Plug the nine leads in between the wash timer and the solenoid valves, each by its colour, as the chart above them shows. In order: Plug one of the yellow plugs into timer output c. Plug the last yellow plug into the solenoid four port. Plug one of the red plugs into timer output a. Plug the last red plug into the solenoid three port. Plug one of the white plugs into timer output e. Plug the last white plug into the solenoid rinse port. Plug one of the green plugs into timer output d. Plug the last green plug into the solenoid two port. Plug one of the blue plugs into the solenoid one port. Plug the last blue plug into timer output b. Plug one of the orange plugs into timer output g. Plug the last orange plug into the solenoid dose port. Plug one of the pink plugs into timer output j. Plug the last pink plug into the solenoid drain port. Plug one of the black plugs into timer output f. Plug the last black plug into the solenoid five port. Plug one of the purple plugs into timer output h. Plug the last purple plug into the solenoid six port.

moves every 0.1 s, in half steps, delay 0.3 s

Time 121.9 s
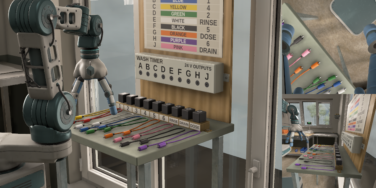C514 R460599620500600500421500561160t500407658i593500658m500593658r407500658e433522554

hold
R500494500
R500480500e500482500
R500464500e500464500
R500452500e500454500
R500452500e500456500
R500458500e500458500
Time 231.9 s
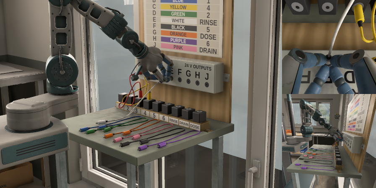C514 R523592708555565552485446583010t500481656i515500655m500510653r491500653e433508656

Ri477500486
hold
hold
hold
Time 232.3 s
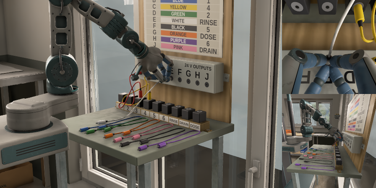C514 R523592708555565552485446583009t500481656i515500655m500509653r491500653e433508656

hold
R501498499
R498498496
R494498492499498499500t500514493i480500489m500485491r514500491
R492500490t500508496i489500494m500493496r506500496
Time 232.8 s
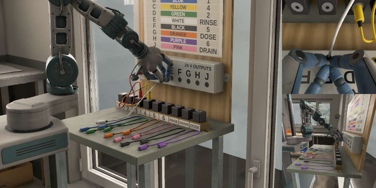C514 R523592708555565552485446583009t500481656i515500655m500509653r491500653e433508656

R493500493t500506497i492500496m500497498r503500498
hold
Rt500507497r504500498
hold
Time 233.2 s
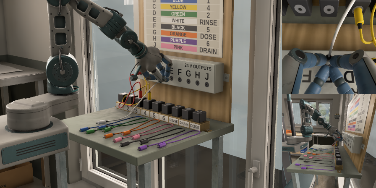C514 R522591707555565552484447583011t500480656i515500655m500510653r490500653e431508655

hold
R501500501
R503500503
R506500505
R505500507499498501500
R505500507
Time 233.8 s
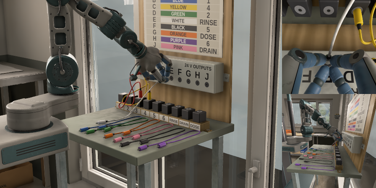C514 R522591707555565552484447583012t500480656i516500655m500511653r490500653e431508655

R504500504
R503500503
R504500504
R504500504t500508497i490500495m500494497r506500497
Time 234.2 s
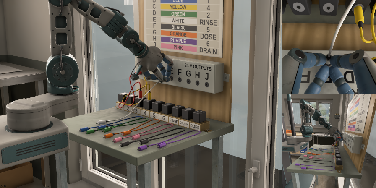C514 R523592708554566552484447583012t500480656i516500655m500511653r490500653e432508655

R504500504t500510495i487500493m500491495r509500495
Rt500512494i484500491m500488493r511500493
R504500504t500514493i481500489m500486491r514500491
Rt500515492i479500487m500484490r516500490
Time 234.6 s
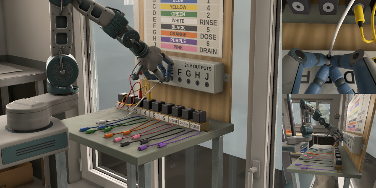C514 R523592708554566552484447584012t500480656i516500655m500511653r490500653e433508656

Rt500517491i477500485m500482488r518500488
hold
hold
R507498504501500499500i478500486
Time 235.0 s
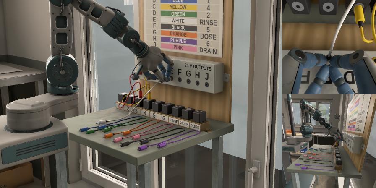C514 R523592709554566552484447584010t500481656i515500655m500510653r491500653e433508656

R509498505
hold
R507498507
hold
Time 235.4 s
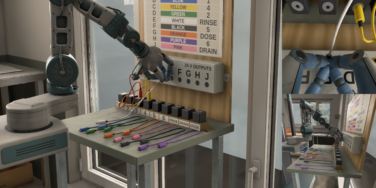C514 R523592709554566552484447583007t500484654i514500654m500510653r492500652e433508656

hold
hold
hold
hold
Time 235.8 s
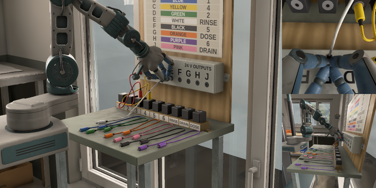C514 R524592709554566552484447584007t500483654i514500654m500510653r492500652e434508656

R509500505
R510500507
hold
R512498508
R510498509
R510498509
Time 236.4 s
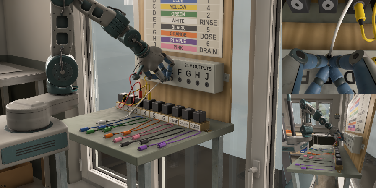C514 R524592709554566552484447584007t500484654i514500654m500510653r492500652e434508656

hold
hold
hold
R509496505
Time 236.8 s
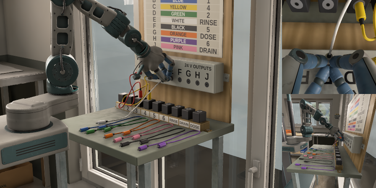C514 R524592710554567552484448584007t500484654i514500654m500510653r492500652e435508656

R510494504
hold
R510494504
R512494505
hold
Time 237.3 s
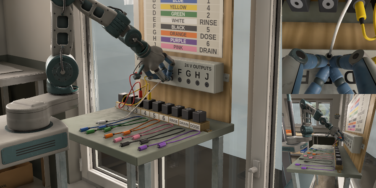C514 R524592710553567552484448584007t500484654i514500654m500510653r492500652e435508656

hold
R504498501503502497500t500513493i478500486r517500489
R500500497501504496500t500508496i485500492m500490494r509500494
R498500496t500498500i500500499m500505501r494500501
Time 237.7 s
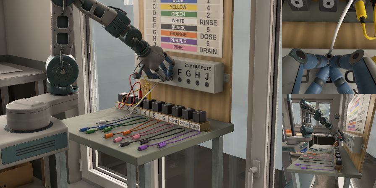C514 R525591710553567552484448584007t500484654i514500655m500510653r492500652e435508656

R497498495t500491503i511500503m500515505r484500505
R495498493t500490503i513500503m500515504r484500505
R492500490t500492503i514500503
R492502490t500497501
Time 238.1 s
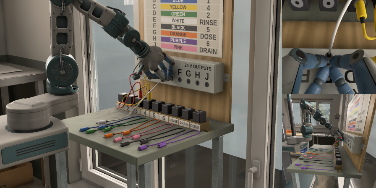C514 R524591709555566551485447584011t500482655i515500655m500513654r488500653e433508656

R492504490i502500500
R492506490503500500500i498500500m500501500
R492506490506502500500r499500500
hold
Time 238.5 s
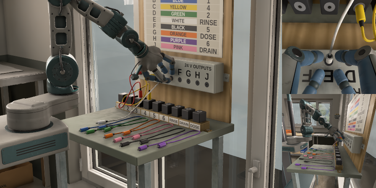C514 R523591707556566551485447584033t500473658i529500658m500526657r475500658e432508655

R499502499
hold
hold
hold
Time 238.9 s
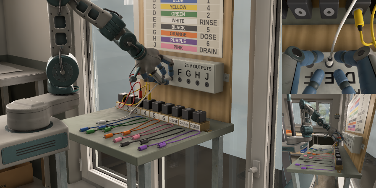C514 R522592706556564552486445582034t500473658i527500658m500526657r474500658e431508655

R499502499e499500510
R499506499e501500511
R497508500e502500510
R500506500
hold
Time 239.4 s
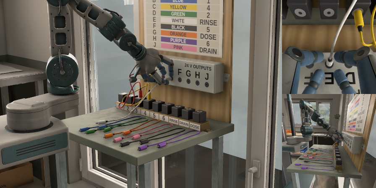C514 R522593706556564552486445582034t500473658i527500658m500526657r474500658e431508655

hold
hold
Rt500512500i488500500m500489500r512500500
Rt500505498i493500497m500494498r507500497
Rt500515493i478500489m500479490r522500489
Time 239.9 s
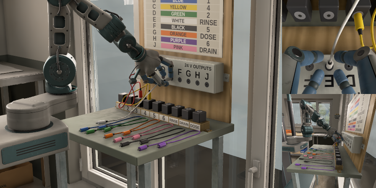C514 R521594706556564552486445582034t500473658i527500658m500526657r474500658e432508657

Rt500505500i495500500m500496500r505500500
Rt500500502i504500503m500501503r499500503
R500500500t500493502i508500503m500504504r496500504
Rt500505498i493500497m500495498r505500498
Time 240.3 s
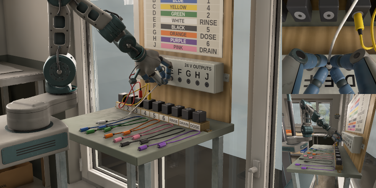C514 R521594706556564552486445582009t500485654i514500654m500512653r488500653e432508657

Rt500518491i474500485m500477486r523500486
Rt500528483i461500472m500464472r536500472
Rt500526482i462500469m500466471r535500470
Rt500524484i464500472m500469475r532500474
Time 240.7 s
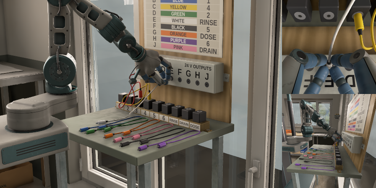C514 R521594706556564552486445582009t500484656i515500656m500513655r488500655e432508657

Rt500523485i466500474m500471477r530500476
R503502503
R507502507t500522486i467500475m500472478r529500477
R512500511
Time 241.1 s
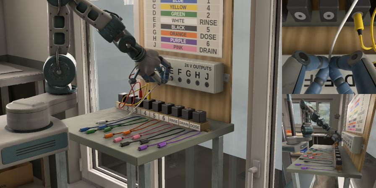C514 R521594706556564552486445582002t500487655i512500655m500509653r492500653e432508657

R517500518
R519500520
R521500522
R519504517
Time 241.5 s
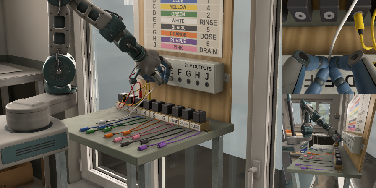C514 R522594706556565552486445583003t500487655i512500655m500509653r492500653e432508657

hold
R515502513
R509504508
R506504505
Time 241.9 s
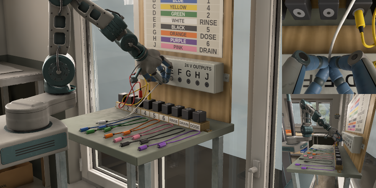C514 R522594707556565552486446583002t500487655i512500655m500509653r492500653e434508657

hold
hold
R501502501500500500500
hold
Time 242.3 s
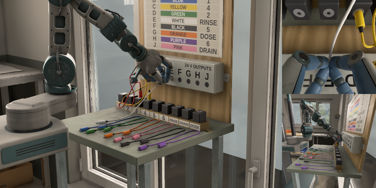C514 R522594707556564552486445583002t500487655i512500655m500509653r492500653e433508657

hold
hold
R500500500
hold
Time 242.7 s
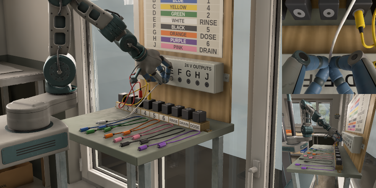C514 R522594707556564552486445583002t500487655i512500655m500509653r492500653e433508657

hold
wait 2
R503502503t500518488i471500479m500476482r525500481
R506502505t500507496i487500492m500491494r509500494
R506502505t500494501i505500500m500509502r491500502
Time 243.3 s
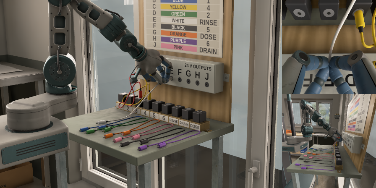C514 R522593707556564552486445583002t500487655i512500655m500509653r492500653e432508657

Rt500490502i510500502m500514504r486500504
Rt500490503i511500503m500512504
hold
R499498499t500499500i503500501
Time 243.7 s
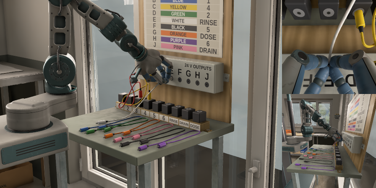C514 R523594707556564552486445583010t500484655i515500655m500513654r487500654e433508657

R496496496t500501500
R490488491i499500500
R482480484e466500502
R475474477503506508500e452500508
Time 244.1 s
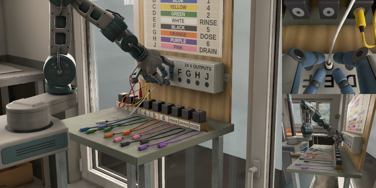C514 R523594707556564552486445583027t500476657i524500658m500522657r478500657e433508657

R466472472507516519500e445500510
R463474472510528536500e448500507
R462482474516542552500
R462494477517554561500
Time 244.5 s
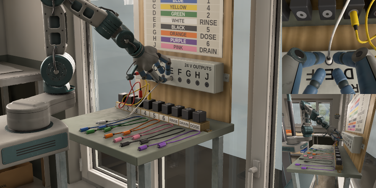C514 R517589703555567551494443582026t500477658i523500658m500523657r478500657e423508658

R463502478516560566500
R463508478511566566500
R461512478508570563500
R456514480505572561500
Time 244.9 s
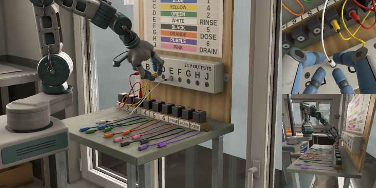C514 R510587698543579544537440571026t500477658i523500658m500523657r478500657e418508659

R454516480499574558500
R454520480494576554500
R449526481491576551500
R445528480486578549500
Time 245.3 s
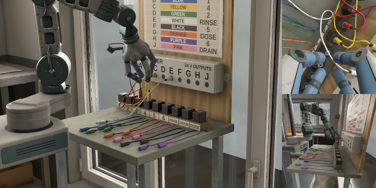C514 R501590693523592531587466535027t500477658i523500658m500523657r478500657e419508659

R444532479481580545500
R442534483477580541500
R441534485472580540500
R444534487468580536500
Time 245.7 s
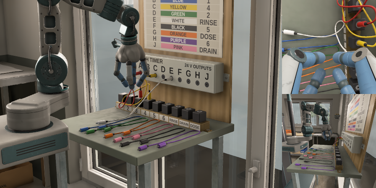C514 R489595688501599516598502482027t500477658i523500658m500523657r478500657e422508661

R446536489463578532500
R447538490458578529500
R450540493455576527500
R455540497450574522500
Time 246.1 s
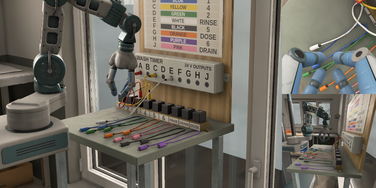C514 R476602685479598501569516429027t500477658i523500658m500523657r478500657e427508663

R457540499446572521500
R465540503444568517500
R473540503445560513500
R480532504455546508500
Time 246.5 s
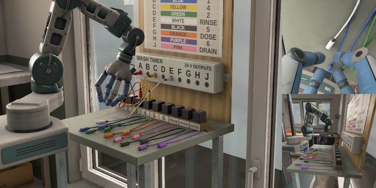C514 R464612683455588484513489401027t500477658i523500658m500523657r478500657e439513671

R487522502469532504500
R493512502483516501500
R497504500494506500500
hold
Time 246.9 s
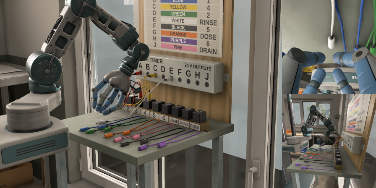C514 R460618683443578475483460410027t500477658i523500658m500523657r478500657e446519677

R501498499500500500500
hold
hold
R501508501497494503500
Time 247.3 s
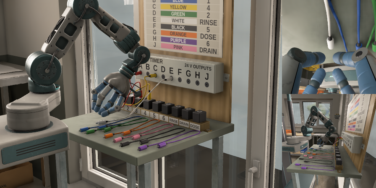C514 R459619683441577475479455413027t500477658i523500658m500523657r478500657e448520678

R506516503496490507500
R510526504493488510500
R513532504494490513500
R510532504495494512500
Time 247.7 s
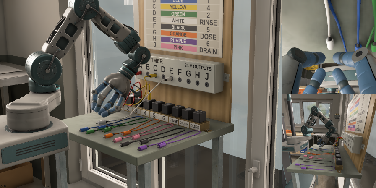C514 R459619683441575472482454413027t500477658i523500658m500523657r478500657e449521679

R507528504496498507500
R503520503
R500514500
hold
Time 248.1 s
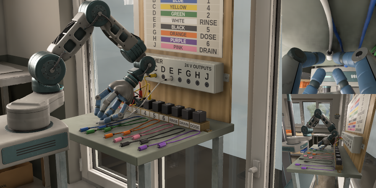C514 R461626684436569465491449415027t500477658i523500658m500523657r478500657e458528684

R501510499t500497501i503500501
Rt500496501
Ri504500502
R500508500t500495502i505500502
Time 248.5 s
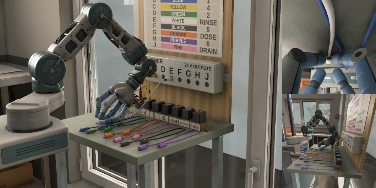C514 R462627684436568465492448415024t500480657i520500656m500523657r478500657e460530685

Rt500496502i504500502m500496500r504500500
hold
Rt500497501m500496500r504500500
Rm500496500r504500500
Rt500502499i495500498m500493496r507500496
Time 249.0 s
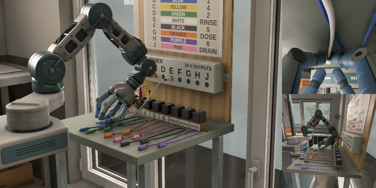C514 R462627684436568465492448415022t500480656i520500656m500521657r479500657e460530685

Rt500508497i487500494m500486492r514500492
Rt500512495i481500491m500482489r518500489
hold
Rt500510495i483500491r511500493
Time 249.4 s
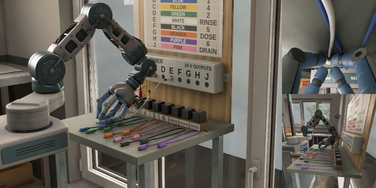C514 R462627684436568465492448415015t500481655i519500655m500515655r486500655e460530685

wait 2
R500500500
R500494500
R501484499503500497500
R503472497505500494500t500505498i490500495m500495498r504500498
R510460495511500485500t500502500i495500498m500501501r499500501
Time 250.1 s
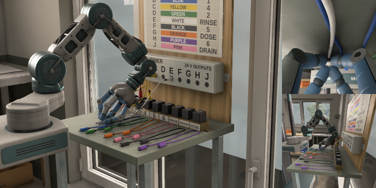C514 R462627684436568465492449415009t500482655i518500655m500510652r491500652e460530685

R518452495516498476500t500502499
R531448493525498466500
R542448489529498459500m500499499r501500499
R556450489533496454500
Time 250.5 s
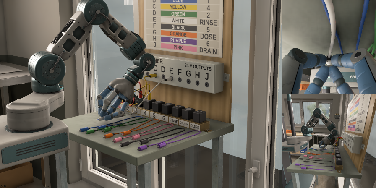C514 R463621684442575469488454412012t500481656i519500656m500511654r489500654e452522680

R567454488533496452500t500504498i493500496m500497498r503500498
R576458487531496453500i494500497m500498499r501500499
R581462487530496454500
R587468490529496456500
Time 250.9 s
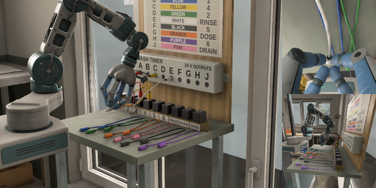C514 R472612682464592484480476405012t500480656i519500656m500512654r488500654e439513672

R590472490529496456500i493500497m500498499r503500499
R593478489530496454500t500506498i491500496m500495498r505500498
R594484488529496453500t500507497i489500495m500493497r507500497
R597494491529496453500t500508496i486500493m500492495r508500495
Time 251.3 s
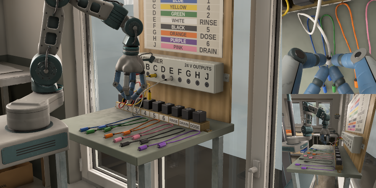C514 R490604681497600505480505402012t500481656i519500655m500512653r488500653e428509664

R599502492529498453500t500509495i484500492m500490494r510500494
R592514494526498456500t500511495i483500491m500488493r512500493
R581522497523498462500m500489493
R559526500517498472500t500510495
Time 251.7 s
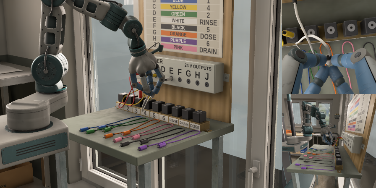C514 R510601679528592526489530405010t500481656i518500655m500510653r490500653e429508660

R541526499510500482500
R520522502505500491500e525512493
R507516501
Rt500508497i486500493m500492496r508500496
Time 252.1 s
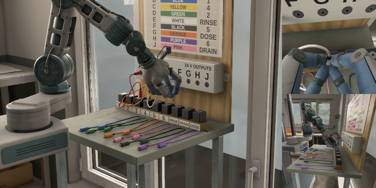C514 R528604679551576540501546411009t500482655i518500655m500510653r491500653e440510655

R500502500501500499500t500503498i493500496m500499499r501500499
Rt500502499i495500498m500501500r499500500
hold
hold
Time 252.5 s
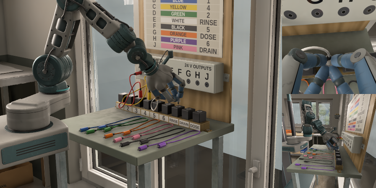C514 R531607679554573542503548412009t500482655i518500655m500510653r490500653e444512654

R500502500t500504499i493500497m500497499r503500499
R499504499t500505498i492500496
R499508499m500496499r504500499
R499508499i491500496
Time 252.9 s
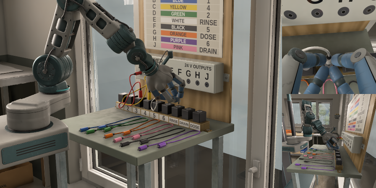C514 R531607679554573542503548413012t500481656i519500656m500512653r488500653e444512654

R500508500
R500506500
R500506500
hold
